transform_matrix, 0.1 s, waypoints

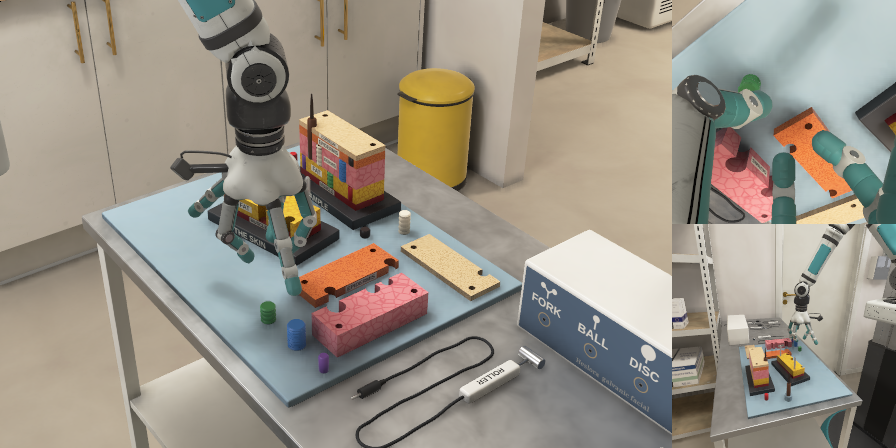R 358 -330 109, 0 1 -100, 95 -30 0, 41, tips 0 -27 146, 112 -37 130, 17 24 146, -17 24 146, -112 -36 130. Base. Camera -431 -963 793, 70 46 -54, 55 -84 0
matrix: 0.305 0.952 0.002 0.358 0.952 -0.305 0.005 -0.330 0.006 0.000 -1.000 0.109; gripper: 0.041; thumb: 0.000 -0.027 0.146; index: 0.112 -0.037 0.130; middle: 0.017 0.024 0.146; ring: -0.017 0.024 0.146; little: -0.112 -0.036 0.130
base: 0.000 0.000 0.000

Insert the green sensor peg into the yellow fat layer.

matrix: 0.248 0.969 -0.007 0.337 0.969 -0.249 -0.006 -0.342 -0.007 -0.006 -1.000 0.084; gripper: 0.039; thumb: 0.000 -0.029 0.146; index: 0.112 -0.036 0.130; middle: 0.018 0.025 0.147; little: -0.112 -0.036 0.129
base: 0.000 -0.001 0.000
